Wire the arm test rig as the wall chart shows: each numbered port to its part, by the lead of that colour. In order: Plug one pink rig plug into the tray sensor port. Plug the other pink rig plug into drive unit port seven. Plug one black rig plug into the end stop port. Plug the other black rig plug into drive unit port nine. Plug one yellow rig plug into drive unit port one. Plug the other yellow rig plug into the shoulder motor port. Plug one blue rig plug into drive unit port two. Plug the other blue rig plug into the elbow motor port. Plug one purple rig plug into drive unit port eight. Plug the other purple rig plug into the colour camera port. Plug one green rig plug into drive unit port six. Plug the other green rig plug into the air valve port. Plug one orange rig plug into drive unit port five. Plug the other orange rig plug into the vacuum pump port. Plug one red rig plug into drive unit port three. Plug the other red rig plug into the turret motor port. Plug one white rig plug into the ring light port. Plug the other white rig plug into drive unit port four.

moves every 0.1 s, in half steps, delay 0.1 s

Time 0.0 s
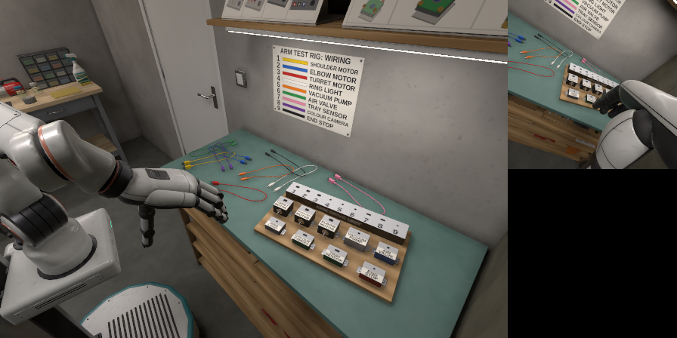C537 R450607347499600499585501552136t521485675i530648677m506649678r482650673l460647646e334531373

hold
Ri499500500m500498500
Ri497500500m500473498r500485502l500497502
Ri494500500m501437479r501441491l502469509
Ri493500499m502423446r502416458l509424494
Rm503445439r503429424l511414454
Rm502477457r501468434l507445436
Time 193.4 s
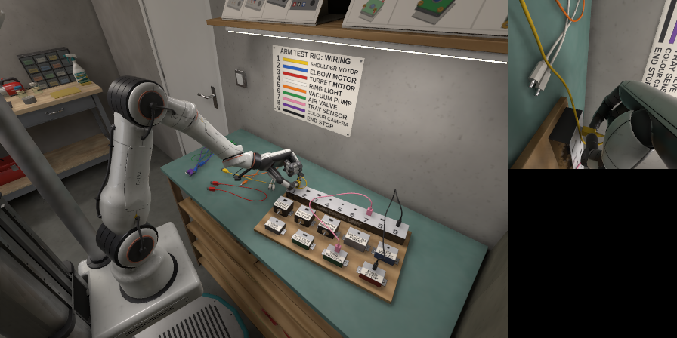C537 R533661440572552454557494582000t524553654i526580657m509564589r485562579l468559572e431547386

hold
R498514492
R495514491
R495516491
R499512494
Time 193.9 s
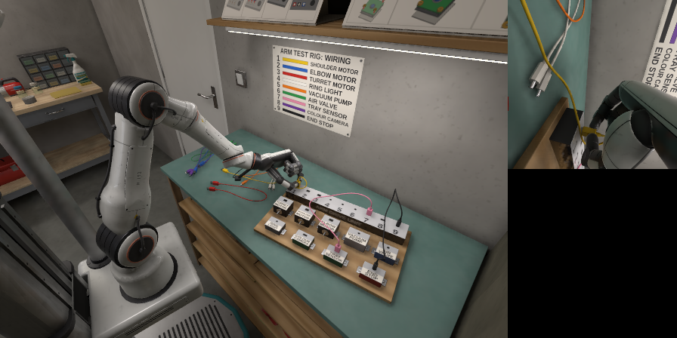C537 R533662440572553454557495582000t524553654i526580657m509564589r485562579l468559572e431547386

R500510496
hold
hold
R498502496t504515493i503484491
R497496499t501505498i500494498
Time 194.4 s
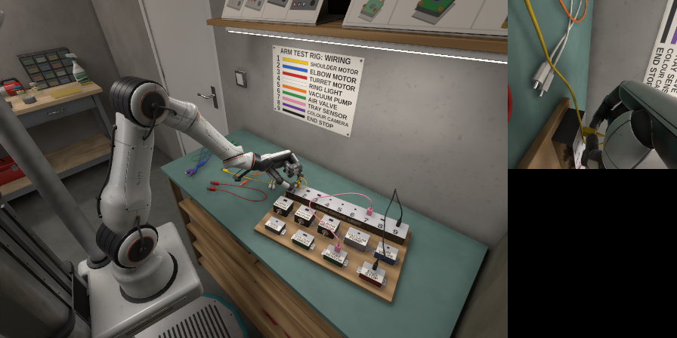C537 R533662441572552454557494582000t524553654i526580657m509564589r485562579l468559572e431547387

R497496499t499499500i499500500
Rt499498500i498502500
R499496498t500498500i500502500
R497494499t500498499i500502499
R488484504t500494500i500506499m500499502r500499502l500499502
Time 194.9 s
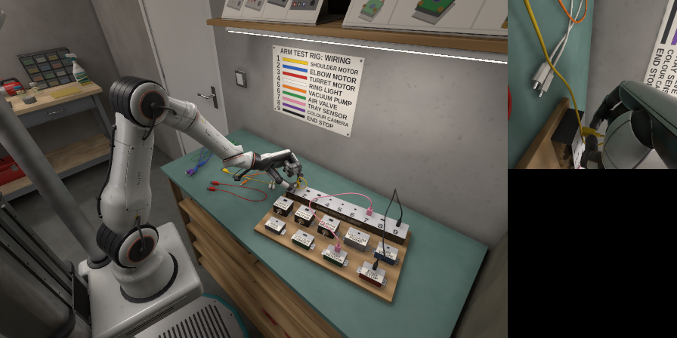C537 R533661441572552454557495582001t524550654i526582657m509564589r485562579l468559572e431547386

R477470512t500493500i499508499m500499508
R473448514t500495501m500497511r500497508l501497507
R477434512504502503500m500498510r500498505l501499504
R488428506514510511500i499500500m500500508r500498509l502498508
R496432502528520519500r500499507
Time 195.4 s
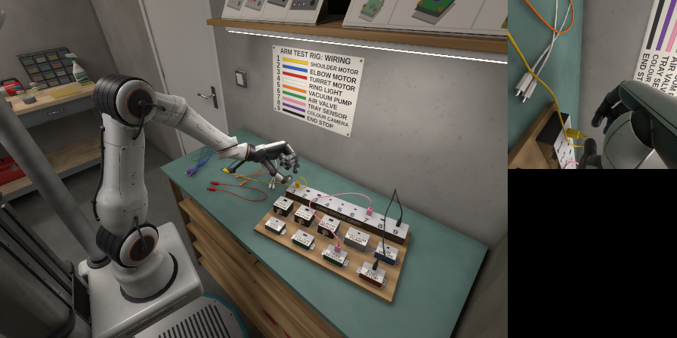C537 R528651444572553454557494582011t524543655i525590656m509561600r486559586l469556578e425543381

R504450498538526525500m500501503r500499506l501499506
R507468496544530529500
R509476495545532531500r500500501
R508478494544530529500r500500501
R507480492544530529500
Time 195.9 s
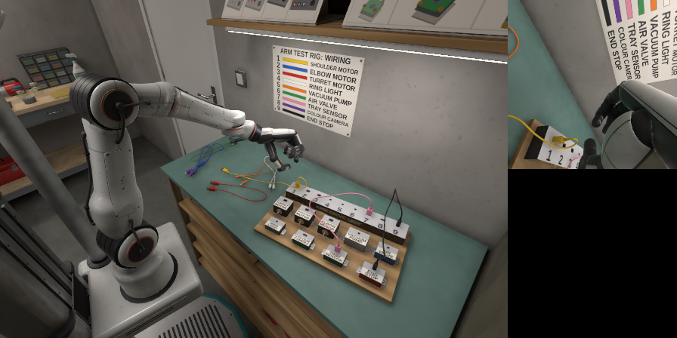C537 R528641444545582463577485562011t524543655i525590656m509562605r486557593l470555585e421540372

R506480490547532530500
R506480490547532530500
R506482490545532531500
R502484490545530531500
R493492495544524529500
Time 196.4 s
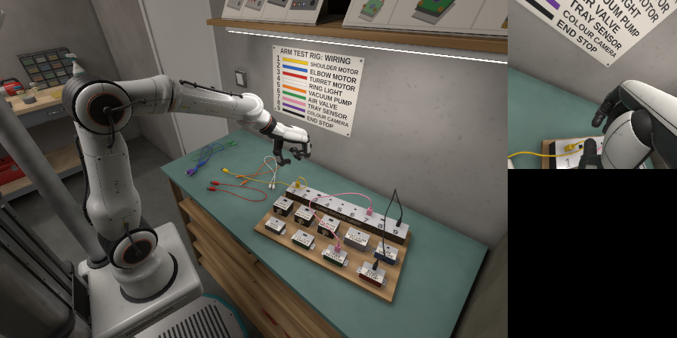C537 R528637444512599494595490530011t524543655i525590656m509562605r486557594l470555585e420539366

R461508516536504522500
R429524537526482516500
R416532546519472510500
R421532543514470506500
R425532541513470504500
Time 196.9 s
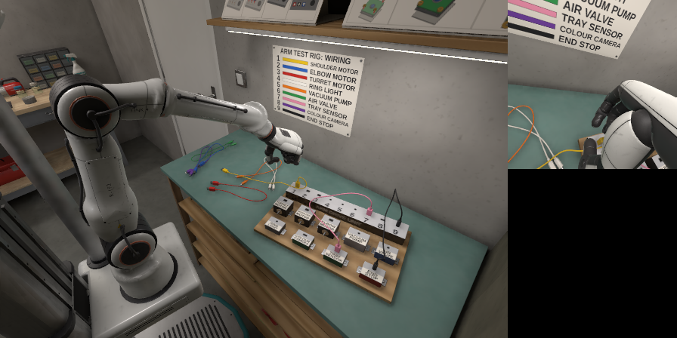C537 R515641452492597523595501530011t524543655i525590656m509562605r486557594l470555585e417538362

R428530540512470505500
R432528538513472507500
R430528539513472507500
R430528539512472505500
R427528542514472506500
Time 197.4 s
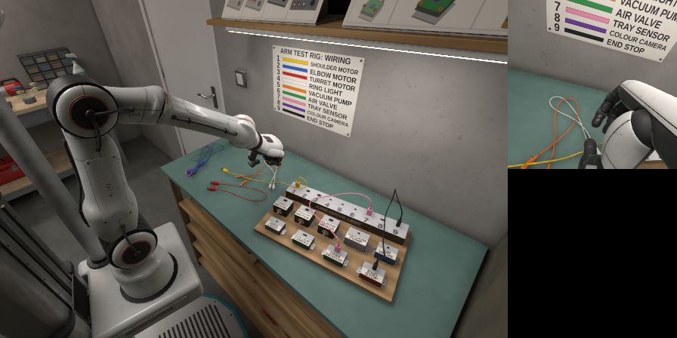C537 R495649463481594529584500555011t524543655i525590656m509562605r486557594l470555585e416538362

R427530542514472506500
R418534547513472507500
R408538552510476506500
R413538550508484503500
R422538541
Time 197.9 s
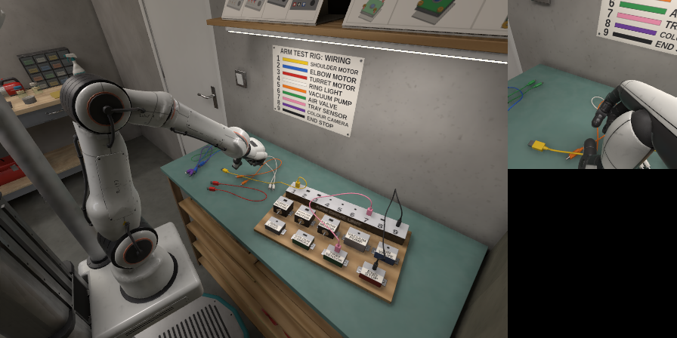C537 R474658476470590531568498573011t524543655i525590656m509562605r486557594l470555585e420539368

R444542527504498503500
R465546516
R485542506
R494532501
R497514499
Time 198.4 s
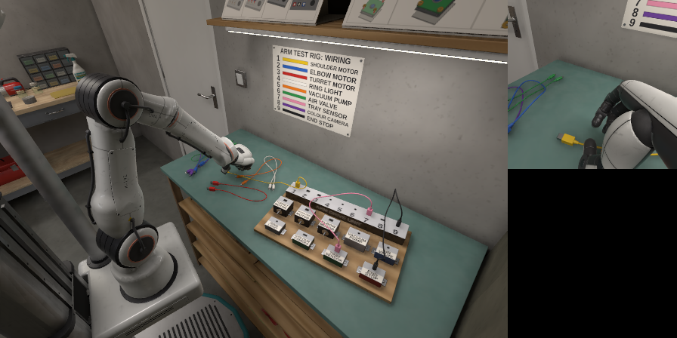C537 R461670483468589532565497576011t524543655i525590656m509562605r486557594l470555585e422541376

hold
R498498496
hold
R499500498t500502500i500498500
R499504498t501503499r500500499l501500499
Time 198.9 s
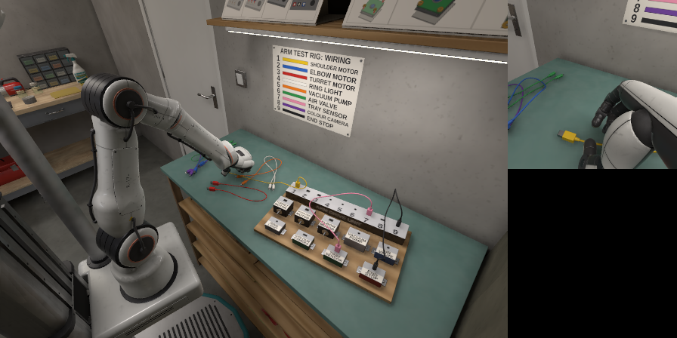C537 R461672483468589532565496576011t524543655i525590656m509562605r486557594l470555585e423542377

R497508499t500501500i500499500r500499500l501500500
R497508499t501503499i501497499r500500499l500500499
R497508499t500499500i500499500r500500501l500500501
R496508497t500502499i500497499r500500499l500500499
R496510497t500499501i500501501r500500501l500500501
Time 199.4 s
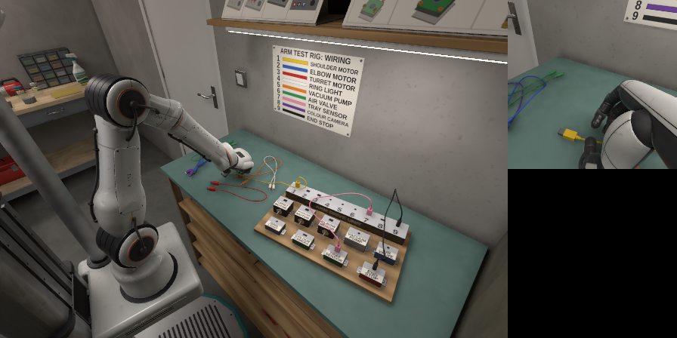C537 R460674483468589532565497576007t525546654i525587656m509562605r486557593l470555584e424543378

R499510498
R499510498500498500500
R497508499t500499500l501500500
R497508499
R496508497
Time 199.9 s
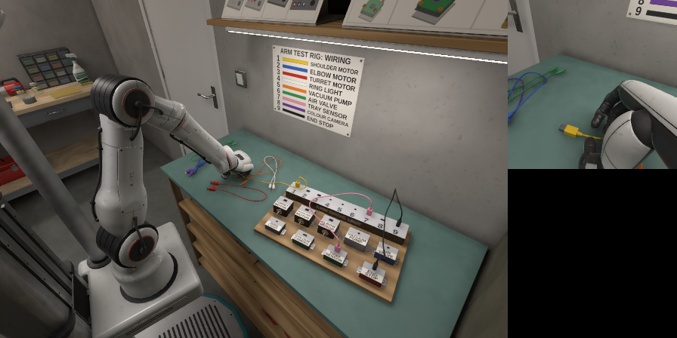C537 R460677483467589532565497576008t524546655i525588657m509562605r486557594l469555585e426543381

R498510496
R497508499
R495508503
R493504504
R491502505
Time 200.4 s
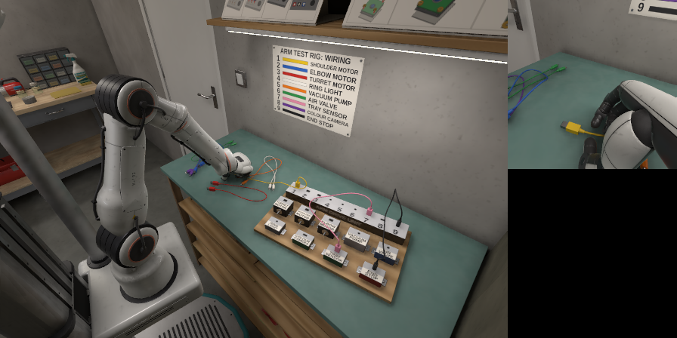C537 R459680484467589532565497576009t524545655i525588657m509562605r486557594l470555585e427544383

R491502505
R489502506
R489502506
R489502506t500499501
R489502506r500500499
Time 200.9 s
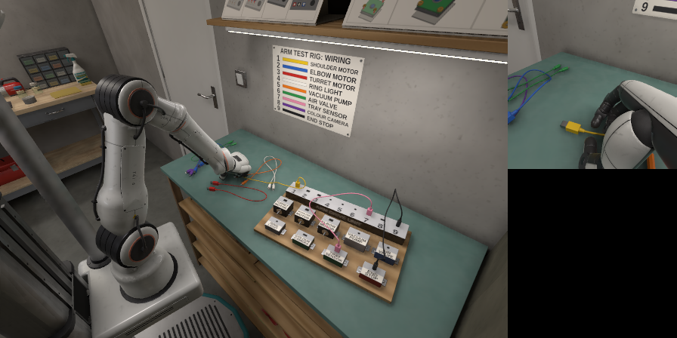C537 R456680486467589531565497576008t525546654i525588657m509562605r486557594l470555585e426545384

R489502506t500498502
R489502506
R489502506
R489504506
R489504506
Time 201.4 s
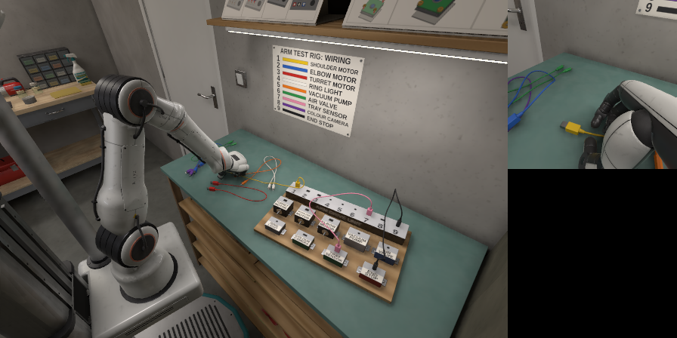C537 R454680488467589531565497576008t525546654i525588657m509562605r486557593l470555585e425545384

R491504505t499497502
R493504504
Rr500500501
hold
hold
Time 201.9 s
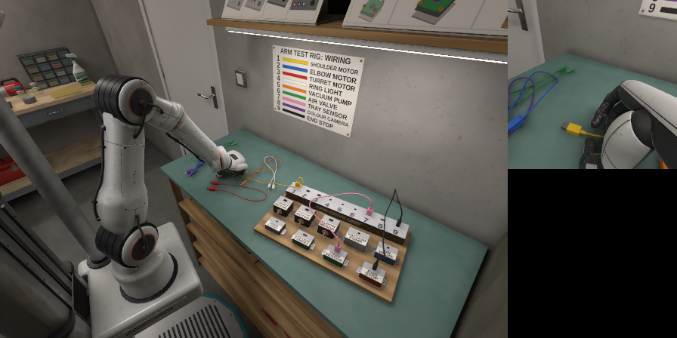C537 R453680489467589531565497576008t524546654i525588657m509562605r486557594l470555585e425545385

hold
Rt500497503
hold
Rt500496503
R499502498
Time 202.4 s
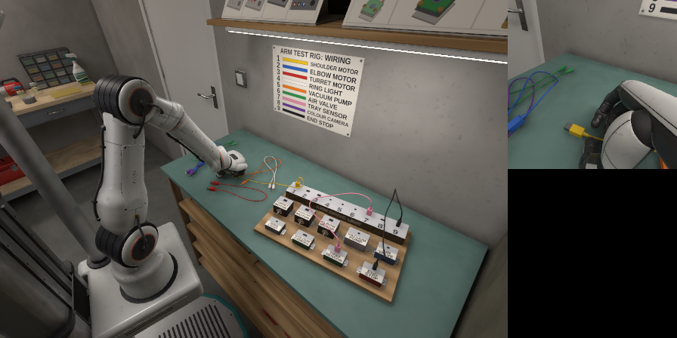C537 R453680489467589531565497576008t524546654i525588657m509562605r486557594l470555585e425545385

R505488493
R512472485
R524464476t500500499
R533468472t500502498
R529476474t500503498
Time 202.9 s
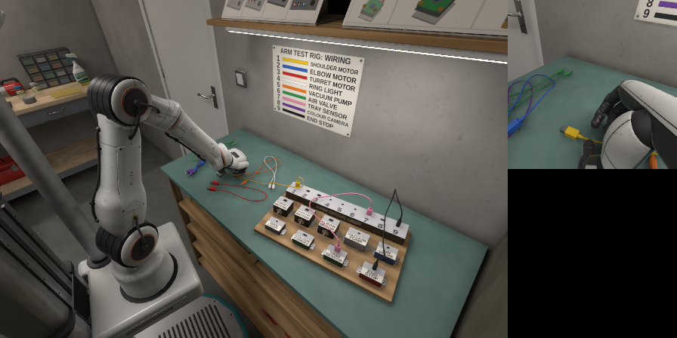C537 R455675486467589532565497576012t524542657i525588657m509562605r486557594l470555585e424543380

R521486480
R511494487
hold
hold
hold
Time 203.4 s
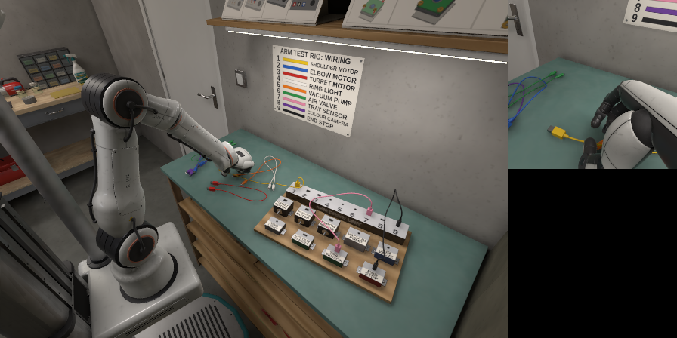C537 R460672482467589532565497576009t524545655i525588657m509562605r486557594l470555585e423542377

R500484500t500498500i499502500
R499468498
R499458498
R499458498
R499464498
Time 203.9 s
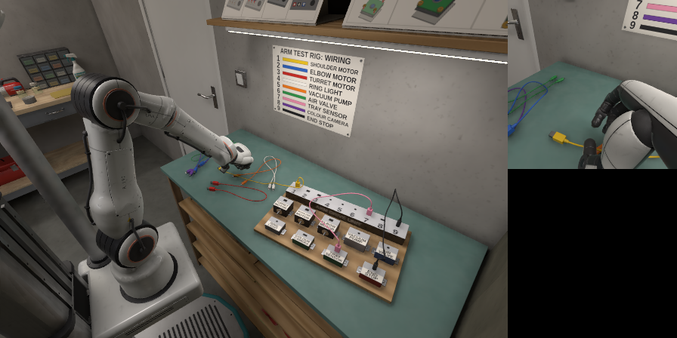C537 R460666482468589532565496576012t524543655i525590657m509562605r486557594l470555585e421541373

R501474497
hold
R499496498
hold
hold
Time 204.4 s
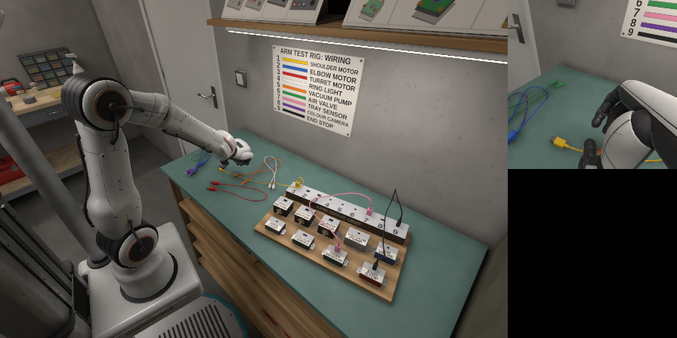C537 R460661482468589532565496576012t524543655i525590657m509562605r486557594l470555585e419540370

hold
B495506500
B487516500
B479528500
R496498500 B472537500
B467543500
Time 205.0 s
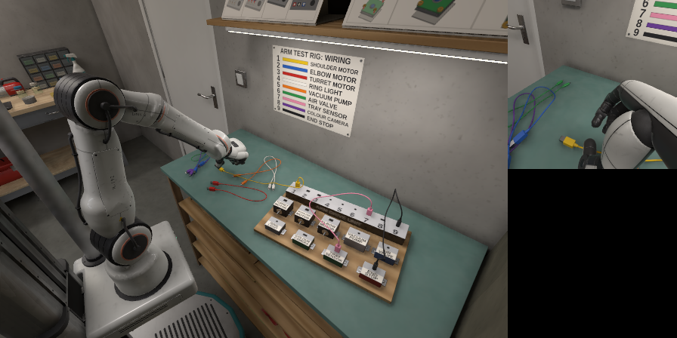C537 R453661485467589532565497576012t524543655i525590657m509562605r486557594l470555585e411540373

B464546500
B464546500
B468542500
B473536500
B479528500
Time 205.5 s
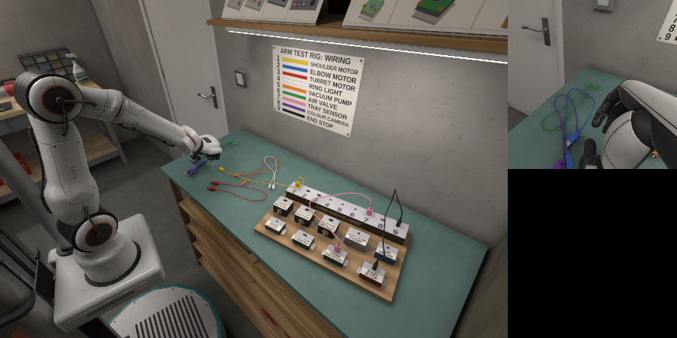C537 R424661496468589532565496576012t524543655i525590657m509562605r486557594l470555585e382540384

B487517500
hold
hold
hold
hold
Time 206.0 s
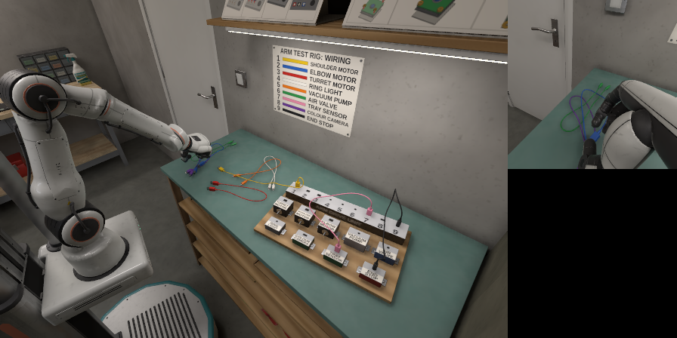C537 R415661500468589532565496576012t524543655i525590657m509562605r486557594l470555585e373540387

hold
hold
hold
R514500493
R531500486500502500500
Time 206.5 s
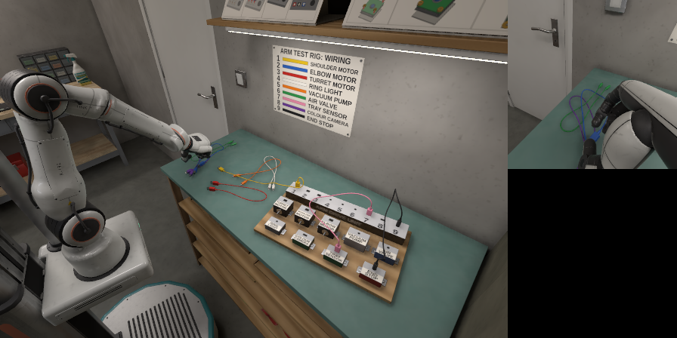C537 R415661500468589532565496576012t524543655i525590657m509562605r486557594l470555585e373540388

R547502478
R557502475500504500500
R572502469
R584502466500504500500
R591504462500506500500
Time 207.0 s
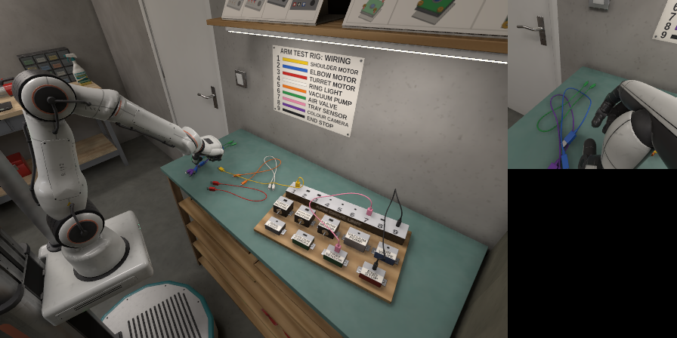C537 R431662494468589532567497575012t524543655i525590657m509562605r486557594l470555585e378541389

R589504463500506500500
R579508466499506498500
R564514471
R540526481
R522536491501502497500
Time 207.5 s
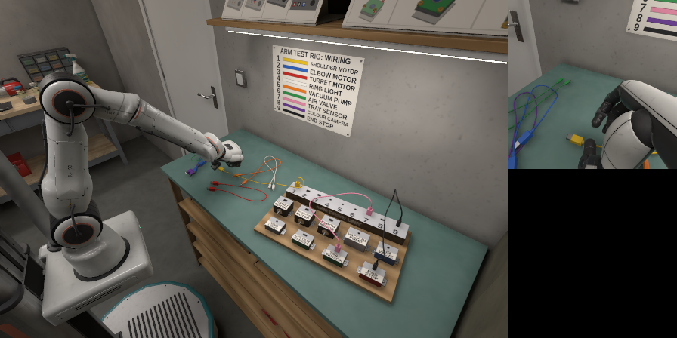C537 R452665485469589534569497572012t524543655i525590657m509562605r486557594l470555585e388544391

R509534495
R503522496500502500500
R499510498500502500500
hold
hold
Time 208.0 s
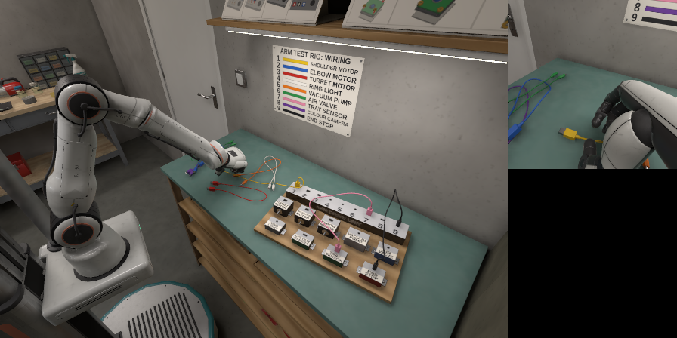C537 R454672485469589534570497571012t524543655i525590657m509562605r486557594l470555585e393546394

hold
hold
hold
R497498499
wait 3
R488506508t500503499i500498499r500500499
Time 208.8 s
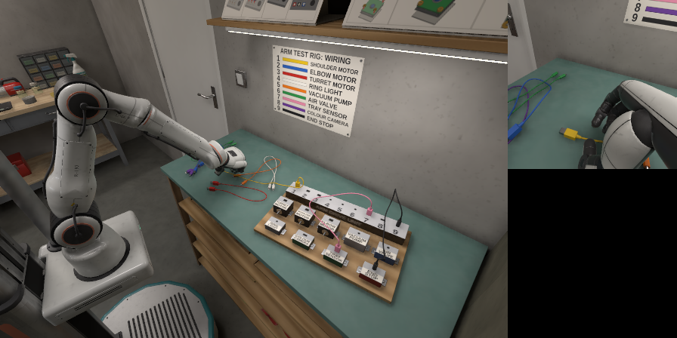C537 R454672485470589534570497571012t524543655i525590657m509562605r486557594l470555585e393546394

R481516519t501505498i501496498m500500498r500500497l500500498
R474524525t500502499i500498499m499500500r500500499l500500499
R474524525t500503499i500497499m500500498r500500498l500500498
R479520520t501505498i501495498m500500495r500500496l501501496
R485512515t501507498i501494498
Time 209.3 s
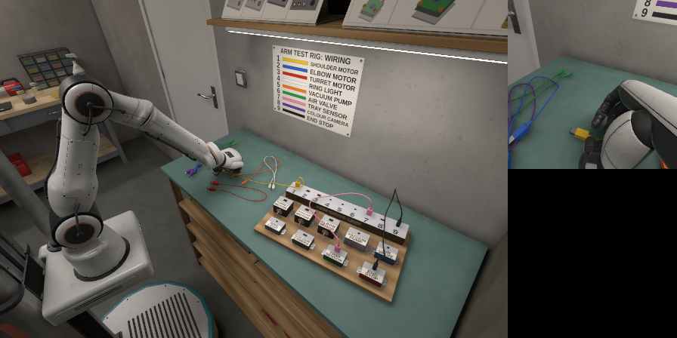C537 R449677490470589534570497571007t525547653i525588656m509562604r486557592l470555583e394548397

R494508505t500497502i500502502m500500503r500500503l500500503
R497506499m500500503r500500503l500500503
R499506498t499494502i499505502m500500503r500500503
Ri499502500m500500503r500500501l500500501
R499502498
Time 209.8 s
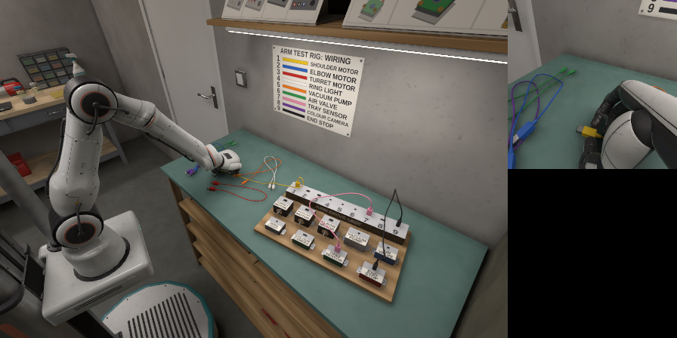C537 R447680492470589534570497571007t525546654i525588657m509562603r486557592l470556583e395549399

hold
Rt499499501i500499500
hold
Rt499502501i500497500
R498498496t500504501i501495500
R498496496i501495500
Ri501495500
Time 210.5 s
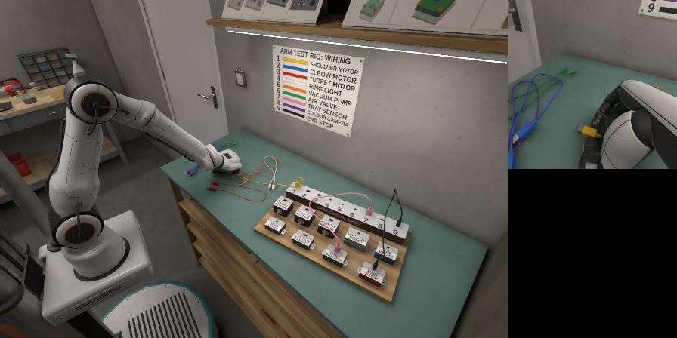C537 R447680492470589534570497571006t525547654i525587657m509561606r486557593l469556584e395549399

R500498500t499503500i500495500
Rt500505497i501493496m500500498r500501499l501500499
R499498498t501513493i502487492m500499495r500500496l501501496
R503492496t503519489i504481488
R503484494m500500495r500500496l501501496
